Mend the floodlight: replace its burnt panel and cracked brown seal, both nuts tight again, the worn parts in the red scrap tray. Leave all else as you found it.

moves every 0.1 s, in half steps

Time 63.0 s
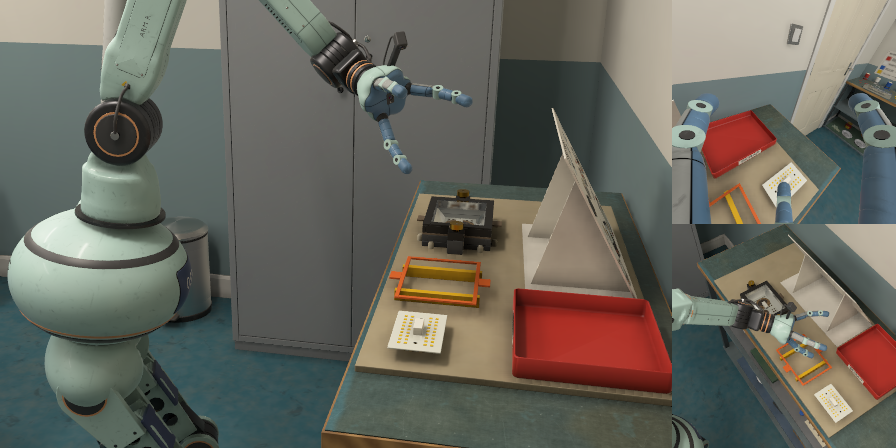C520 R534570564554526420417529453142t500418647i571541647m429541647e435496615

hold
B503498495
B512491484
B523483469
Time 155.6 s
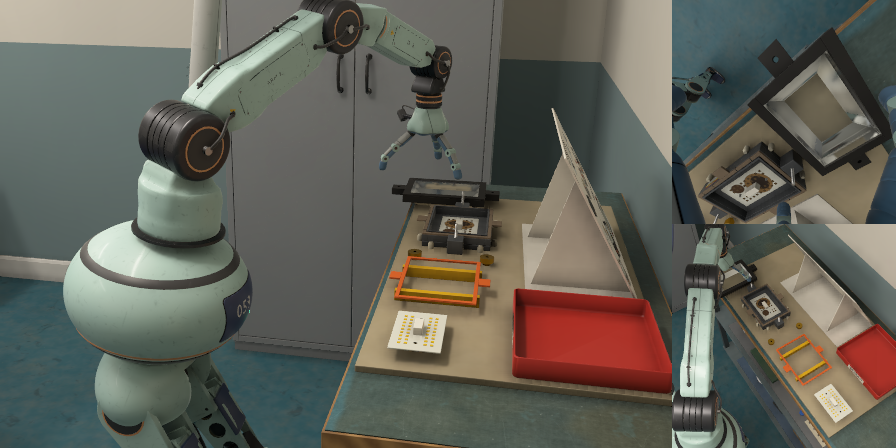C520 R552631705500600500598500521142t500397632i588551634m410551633e496539645

R528502392497412500500
R528502395497408500500
R528502395500406500500
R527502397500408500500
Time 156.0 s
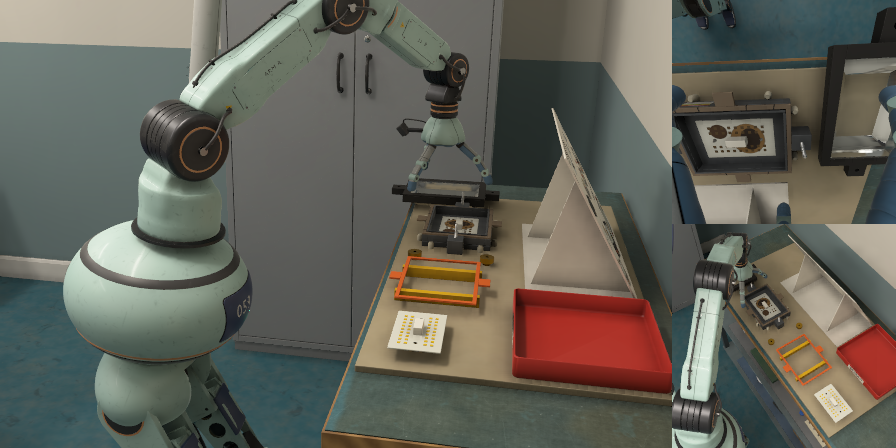C520 R558631682500600500563500578142t500397632i588551634m410551633e498529632

R525502395499412499500
R527502397499418499500
R527502402497432500500
R524502411497444500500
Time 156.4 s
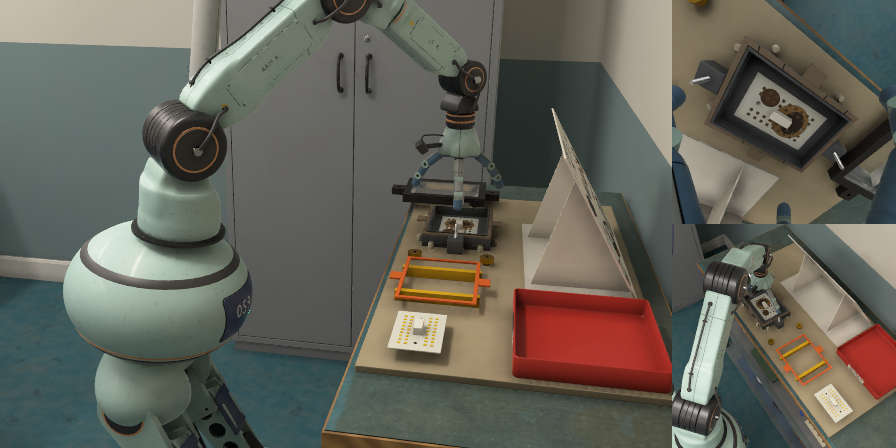C520 R564632660501600501507499600142t500397632i588551634m410551633e500524621

R517502432499462499500
R510500459500480500500
R504502482
R503502494499498499500
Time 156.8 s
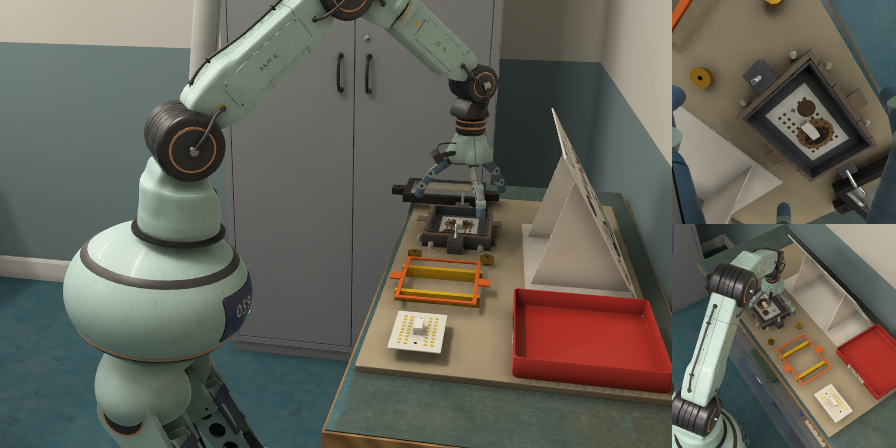C520 R566632649500600501488499599142t500397632i588551634m410551633e501523616

hold
hold
R499516501499500501500
R499534501
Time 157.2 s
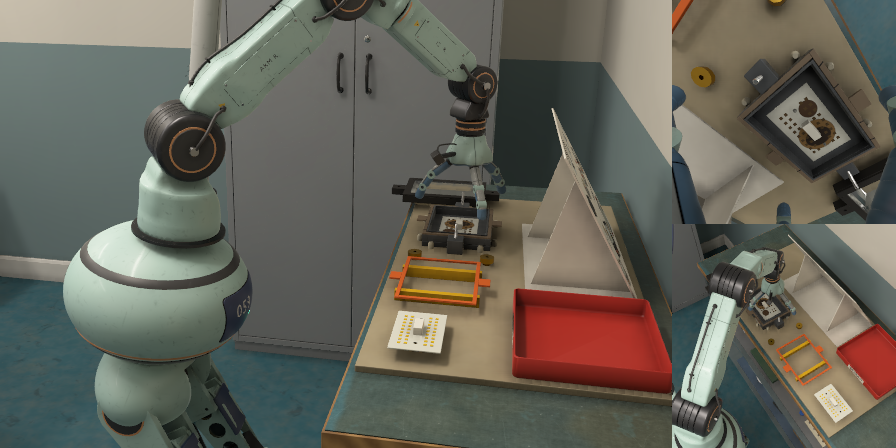C520 R567633649501600500487500599142t500397632i588551634m410551633e501523616

R499554501500500503500
R500564500
R501554501
R500536500
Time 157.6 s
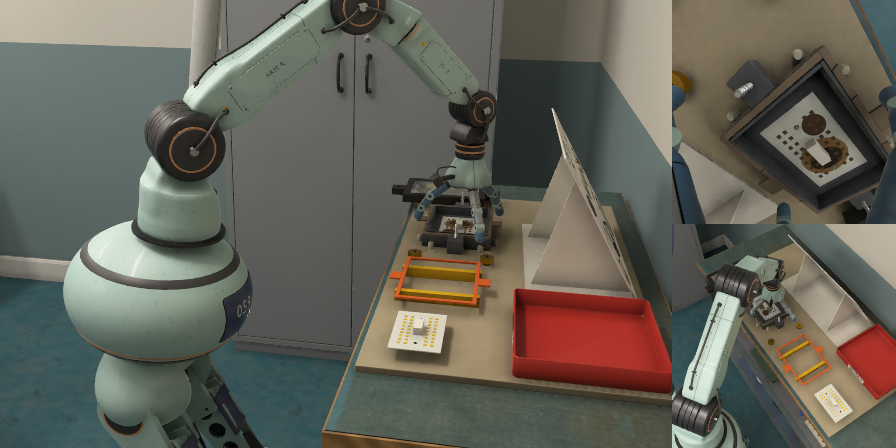C520 R567645649499600500487500599142t500397632i588551634m410551633e505529618

R500518500
R500506500
hold
Rt500505504i495497504m505498503
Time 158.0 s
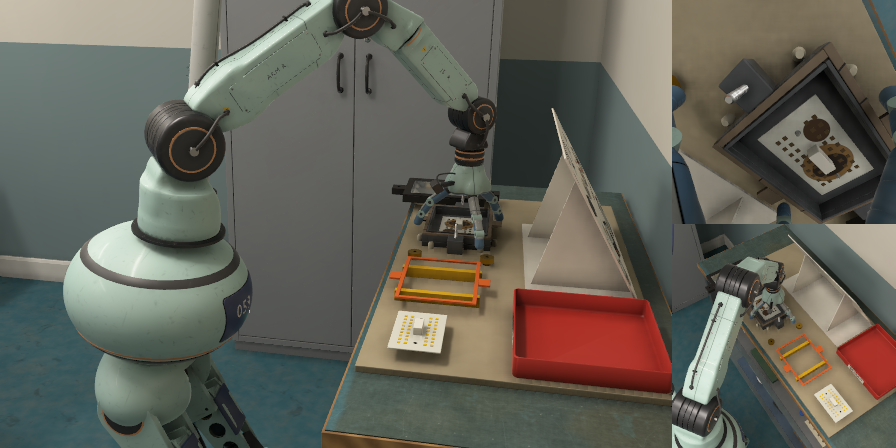C520 R566648649500600500487500599142t500397632i588551634m410551633e506530618

hold
Rt500505504m504498503
Rt500504504i495497504m504498504
Rt500504504m504497504
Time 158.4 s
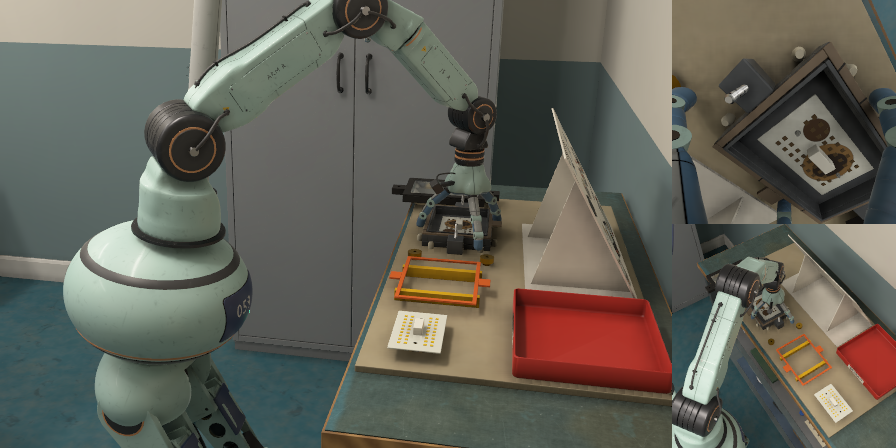C520 R566648649500600500487500599142t500403638i582547638m416549637e506530618

Rt500505503i496498503m505497504
Rt500507505i501500500m506496505
Ri501500500m501499501
Rt500504503m501500500
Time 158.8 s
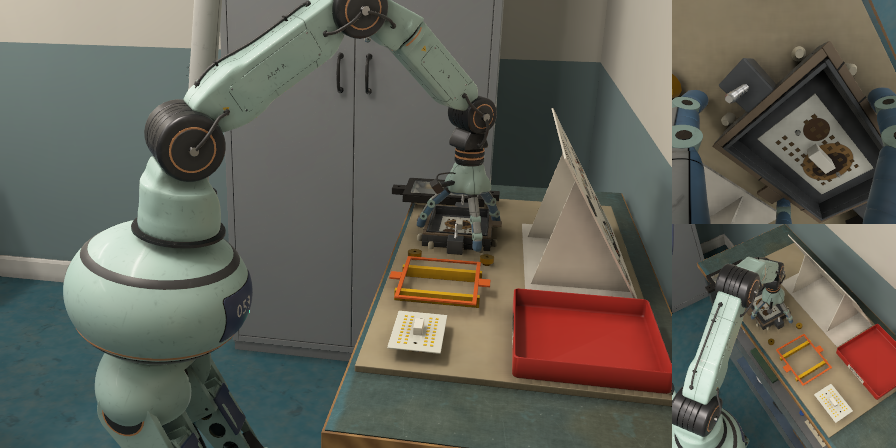C520 R567648649500600500487500599142t500410643i583547639m418547640e506530618

Rt500505502i499500500
Rt500505502
hold
Rt500501501
hold
Rt500501500
Rt500498498
Rt500500499i495497503m505497503
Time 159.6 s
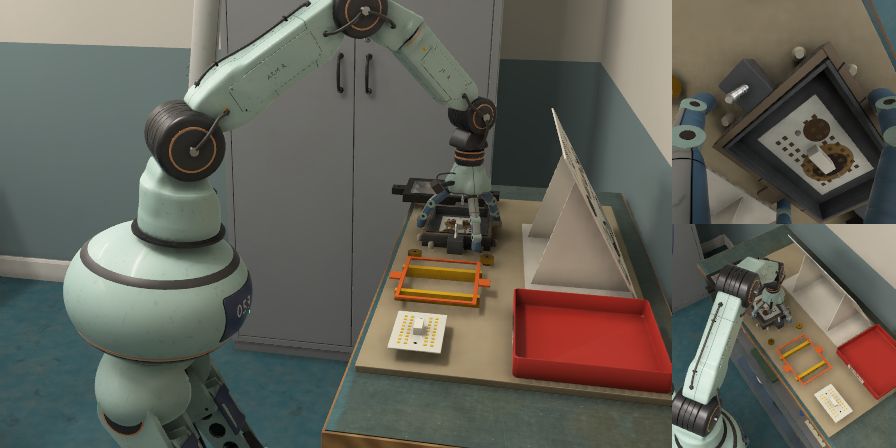C520 R566648649500600500487500599142t500415645i582547638m418547639e506530618

Rt500504501i491495505m510495505
Rt500507503i488493506m512493506
Rm512494506
Rt500504501
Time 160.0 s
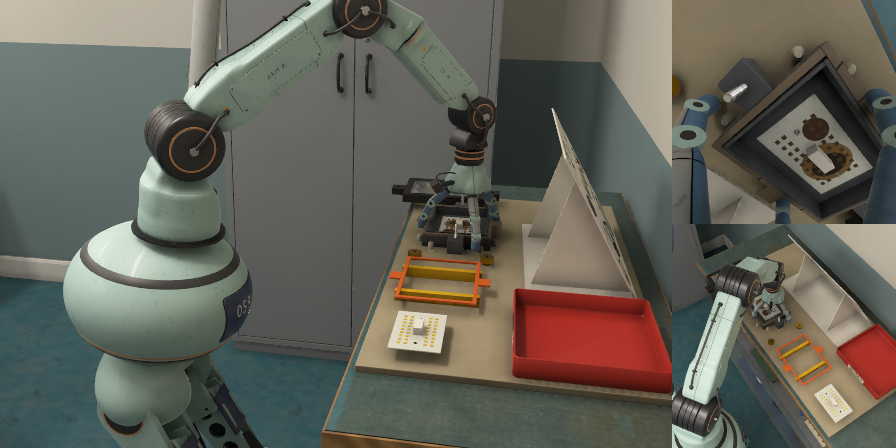C520 R566648650500600500487500599142t500420647i580545640m420544640e506530618

hold
Rt500501500
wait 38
R500494497
R500484497
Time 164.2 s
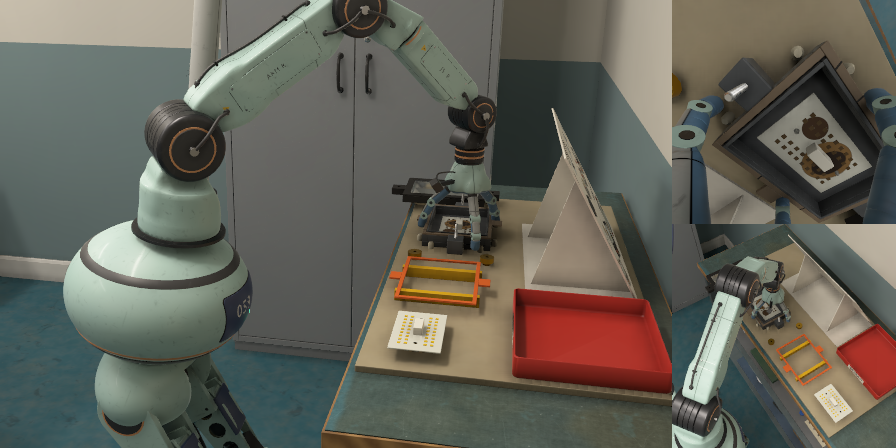C520 R566647650500600500487500599142t500423647i580545640m420544641e506530618

R500468497
R499454496
R499438484
R497432466
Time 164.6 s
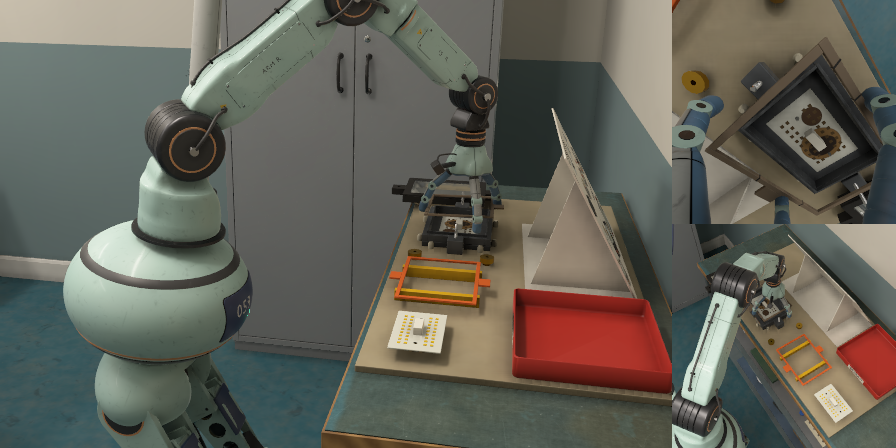C520 R566635647500600500487500599142t500423647i580543640m420542641e502525616

R496456436
R496486408
R496500394499500501500
R494500393497500500500
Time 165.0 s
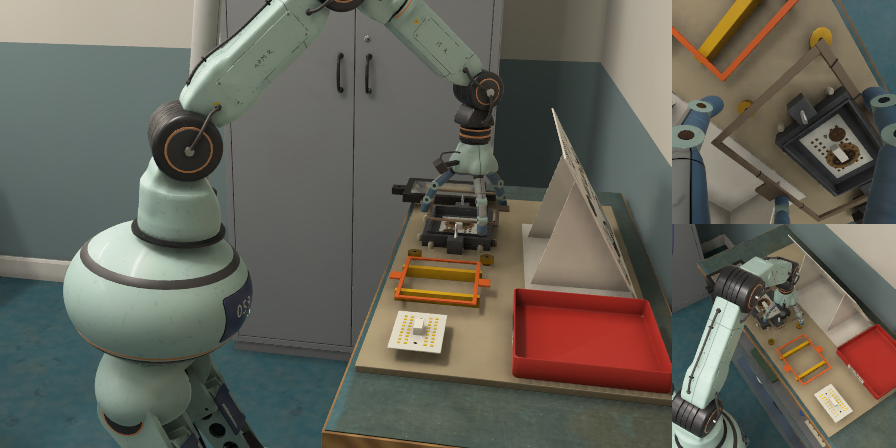C520 R565632627500600500487500599142t500423647i581542640m421542641e499518607

R491500393494500500500
R493500397
R494500393494500500500
R494500395494500500500
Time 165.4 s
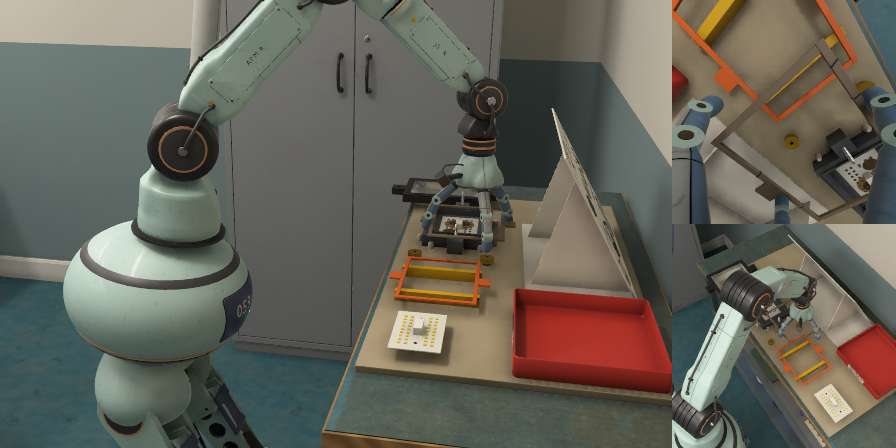C520 R564632604500600497487503599142t500423647i580542640m421542641e497515597

R494500395494500500500
R494500395494500500500
R494500395493502499500
R494500395493502499500
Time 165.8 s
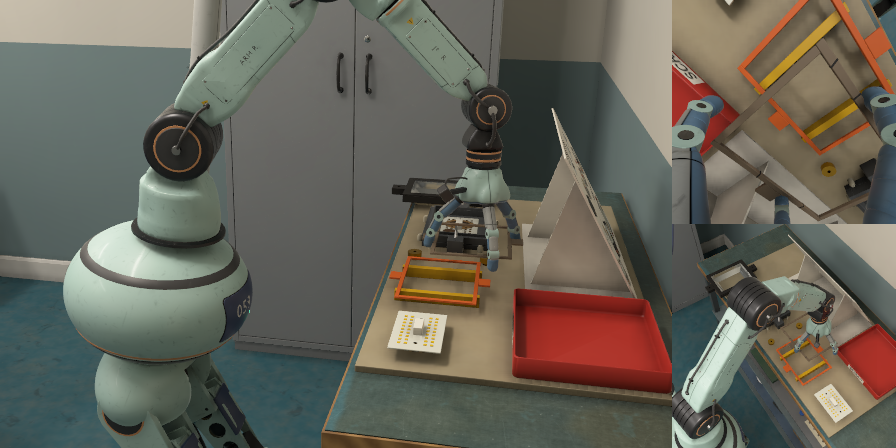C520 R562632581501600494488506599142t500423647i580542640m421542641e495513588

R494500395493500499500
R494500393493500499500
R496500394493500499500
R503500395493500499500
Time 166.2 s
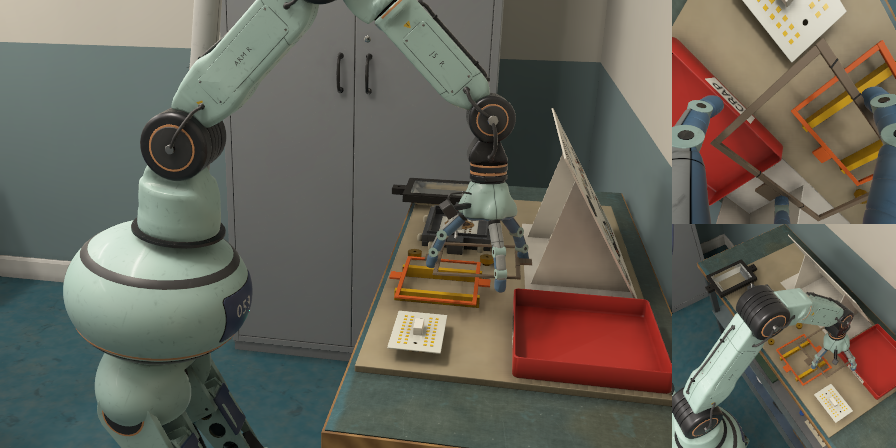C520 R561632558502599490487510599142t500423647i580542640m421542641e495513579

R517502398492502500500
R534502404492502500500
R555504414
R572504425493500499500
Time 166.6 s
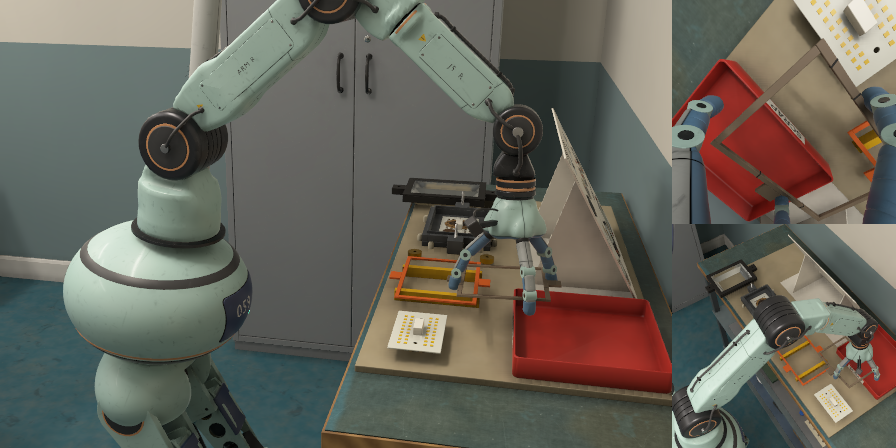C520 R570633538501599486488514598142t500423647i580542640m421542641e500520571

R586504442493500499500
R595504456494500497500
R596506463496500499500
R590506469496500499500
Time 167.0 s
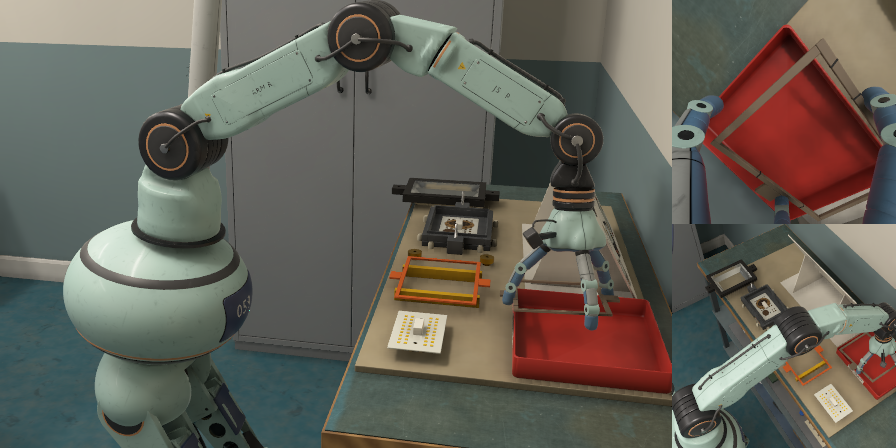C520 R590634528501598482488518598142t500423647i580542640m421542641e511537566

R569504479
R544502487497500497500
R521502496
R507500499
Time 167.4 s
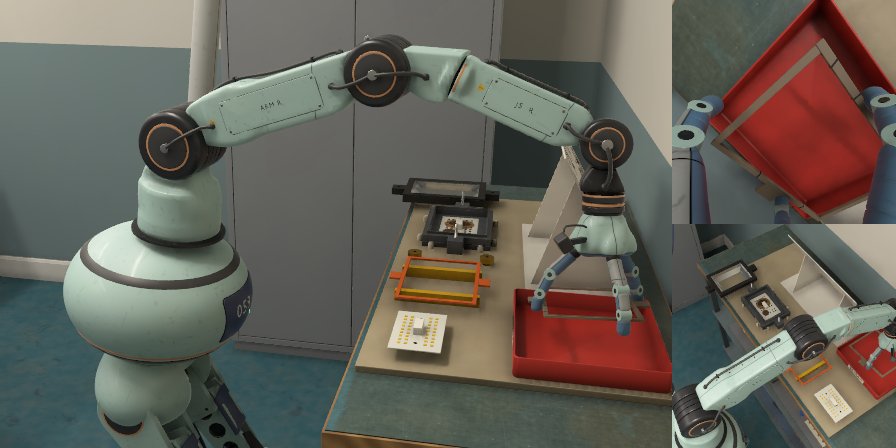C520 R598634525502598481489519598142t500423647i580542640m421542641e517550564

hold
hold
hold
hold
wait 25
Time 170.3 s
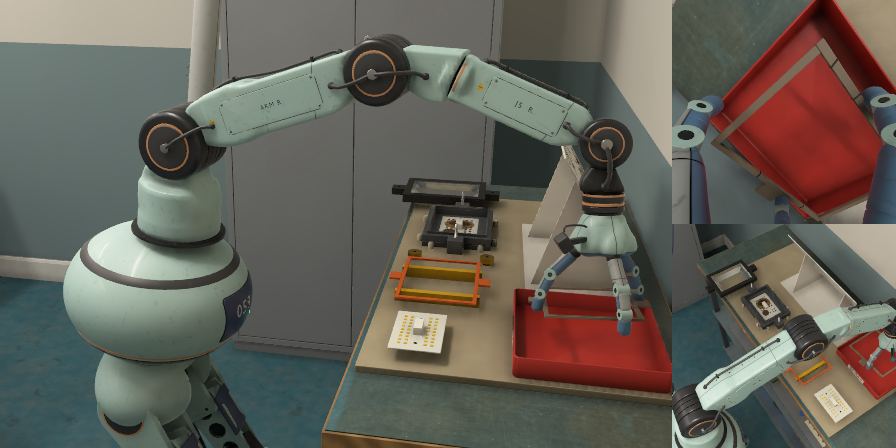C520 R598634525502598481489519597142t500423647i580542640m421542641e517550564

R499514504494500500500
R496530507487500499500
R497542508480500497500
R497548508477500494500
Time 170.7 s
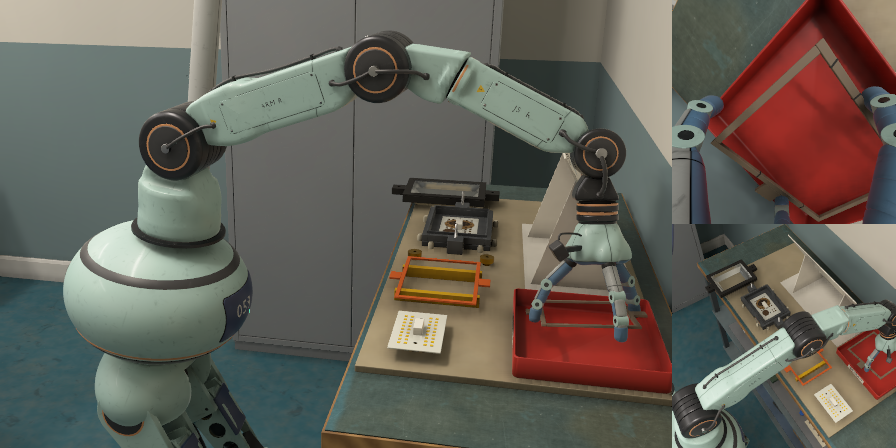C520 R598639526503596473489528595142t500423647i580542640m421542641e518549567

R497546506484500496500
R499534501
R500518500
hold
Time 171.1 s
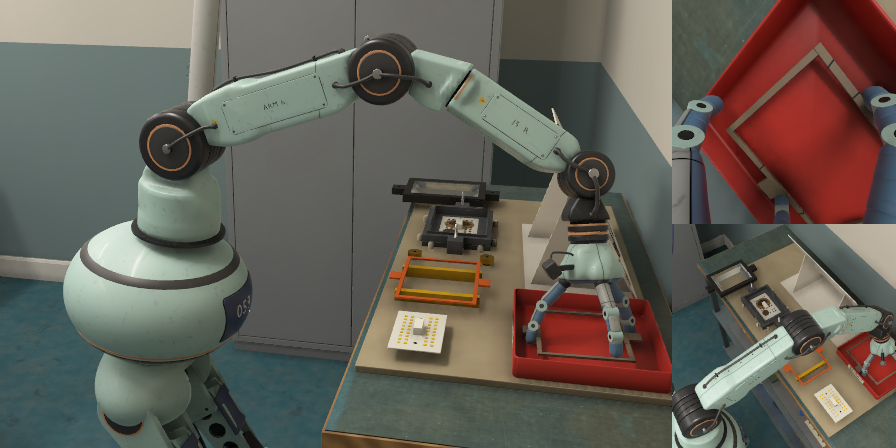C520 R598647526505594466489534593142t500423647i581542640m421542641e519550568

Ri489498505
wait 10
Rt500494498i494500503m506500502
Rt500484492i501504498m498505497
Rt500479489i505507495m494507494
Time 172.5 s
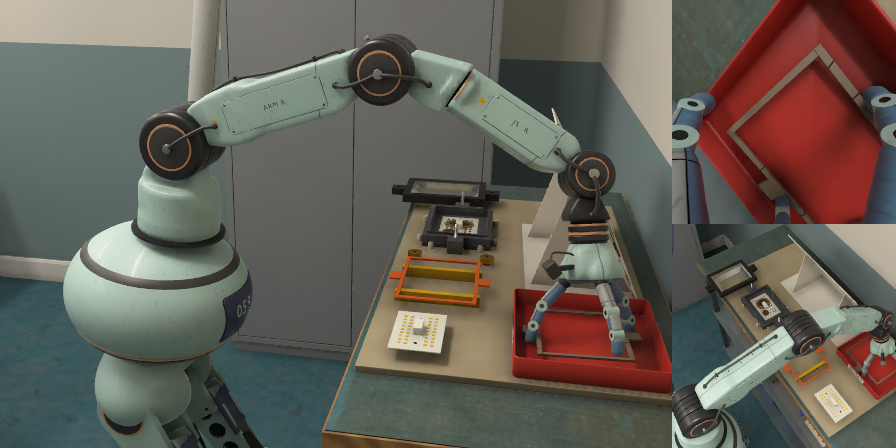C520 R598647527505594466489534593142t500412642i582544639m419545639e519550568

Rt500484490i506507494m493507494
Ri505506495m494505495
Ri502502498m497502498
hold
R500498500m500499500
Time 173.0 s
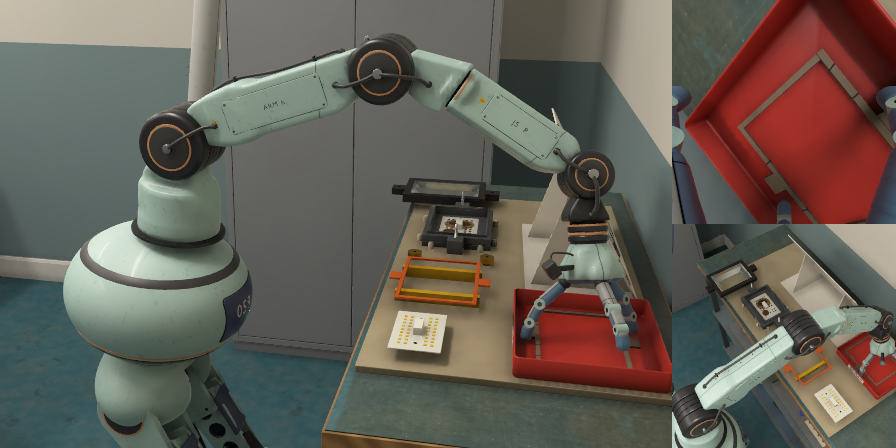C520 R598647527505594466489534593142t500400634i587550634m413551634e519550568

R500484500
R500466500t500506505i495497505m505497504
R499440501t500511509i489494509m511494509
R492424503t500511508
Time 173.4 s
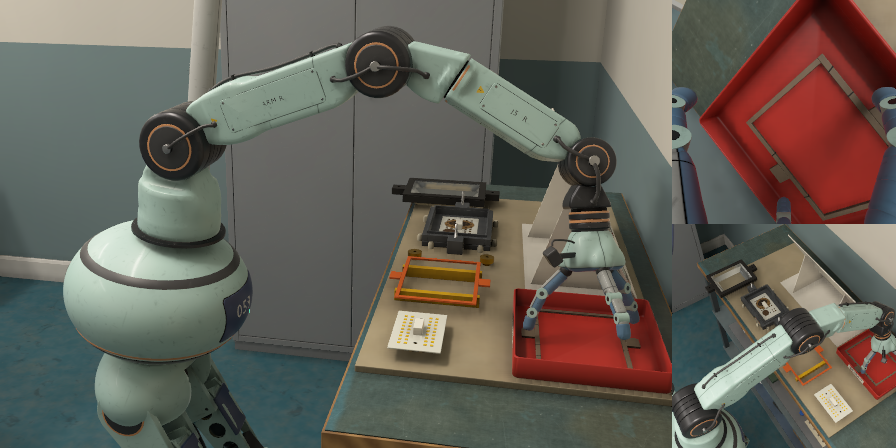C520 R598640527505594466489534593142t500405639i583548638m417548638e517546569

R463436511501502499500t500512508i489493508m510494508
R431462521501504496500t500511504i489494505m511494505
R415480528500504489500t500509503i489494504m511494504
R414488533500504486500t500507501i491495502m510494502
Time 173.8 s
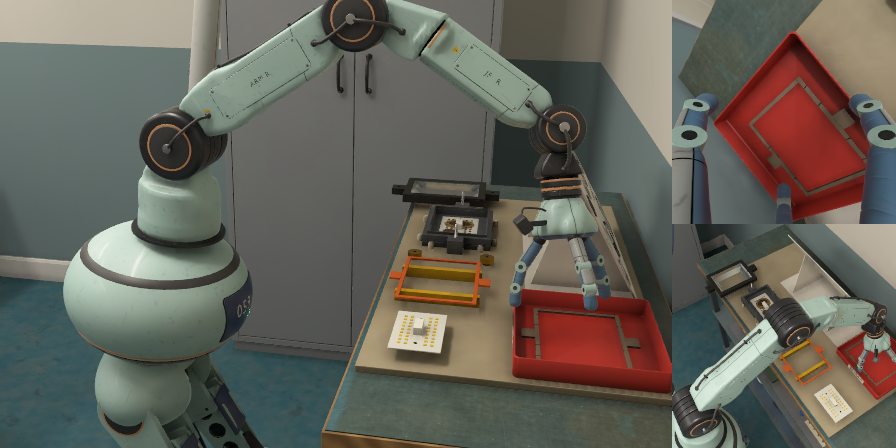C520 R585630531509594466493535594142t500420646i569540646m431540646e507528572

R415488540500504483500i489493500m511493500
R419486547499504479500t500504500i490494500m510494500
R425486552500504477500t500508500i491495500m510495500
R431486561501506476500t500510500i490495500m510494500
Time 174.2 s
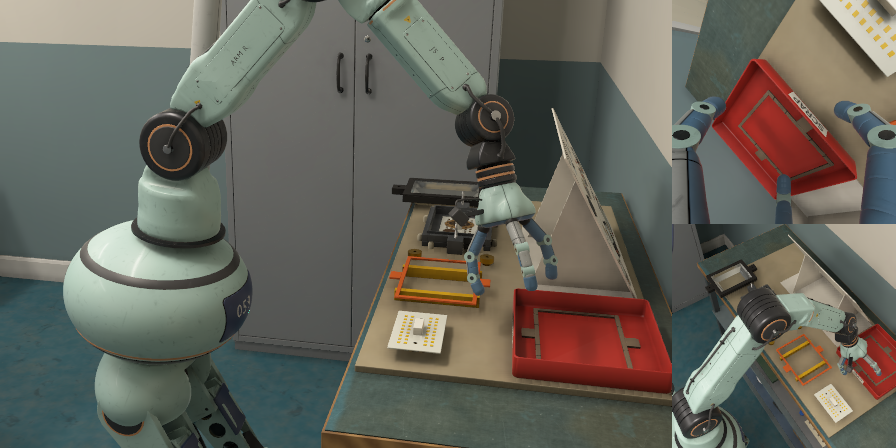C520 R568627540523591465501536593120t500427647i557533647m443533647e491511578

R439488572503506477500t500509500i490494500m510494500
R449490579507504479500t500508500i491494500m510494500
R463494582513504484500t500508500i490494500m510494500
R475498585516504490500t500509500i490494500m510494500
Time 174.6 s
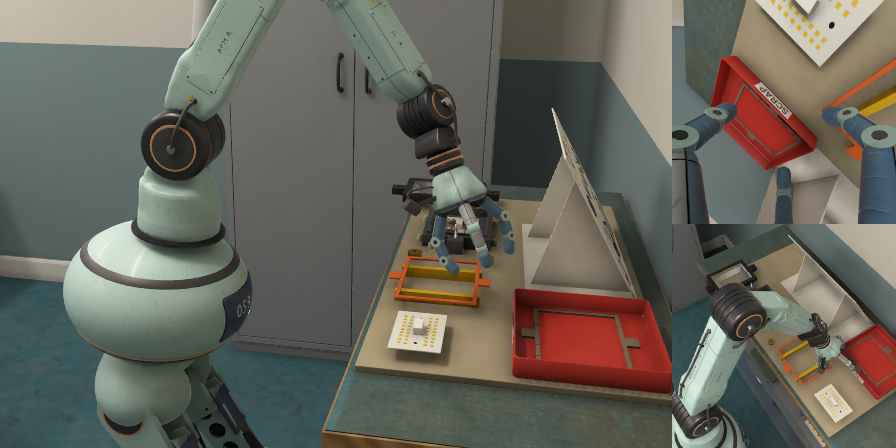C520 R557624557536587468510530595094t500438647i545526647m456525647e479502584

R486500588517502497500t500509500i490494500m510494500
R495502591518502501500t500510500i490494500m511494500
R503502591520502500500t500509500i489494500m511494500
R507502592518502499500t500510500i489494500m511494500
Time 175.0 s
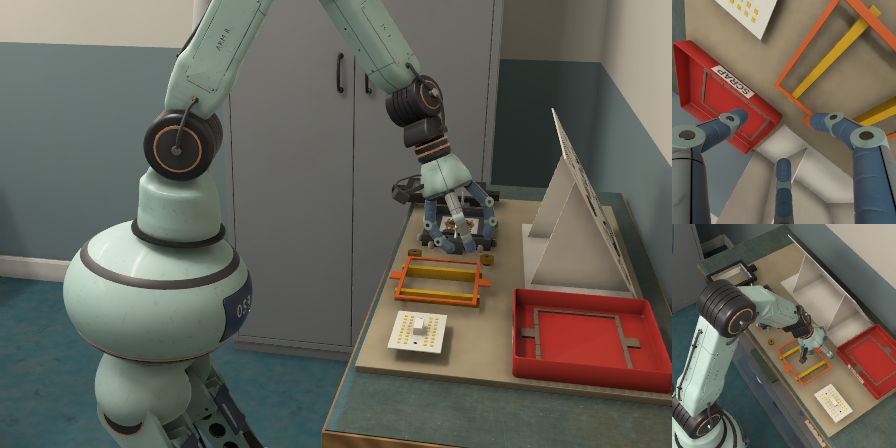C520 R556624577538590479512518598067t500450647i533519647m468518647e476500589

R510502592517502500500t500512500i493496500m505497500
R512502593518500501500t500512500i495497500m505497500
R512504593518500507500t500513500i496498500
R512506590517502511500t500504499i497499499m502499499
